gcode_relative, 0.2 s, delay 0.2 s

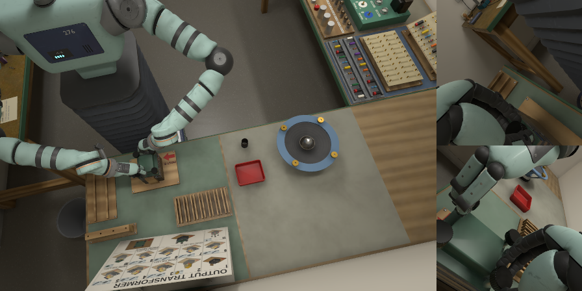R 431 87 134, 0 -1 -100, 18 98 -1, 14, tips 3 27 102, 20 53 105, 5 54 105. L 351 152 133, 0 1 -100, 17 98 1, 13, tips 22 -28 103, 19 -54 105, 5 -54 103. Base. Camera 780 391 1097, -38 1 -93, 20 98 -7

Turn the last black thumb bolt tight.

T1 G91 G1 X-0.1 Y0.0 Z0.3 A0.0 B-0.1 C-0.5 S0.0
T1 M100 (thumb) 2.9 0.8 -0.6
T2 G91 G1 X0.0 Y0.0 Z0.0 A0.2 B0.0 C-0.5 S0.0
T2 M100 (thumb) -1.1 0.1 0.2
T2 M100 (middle) -0.1 1.3 -0.6
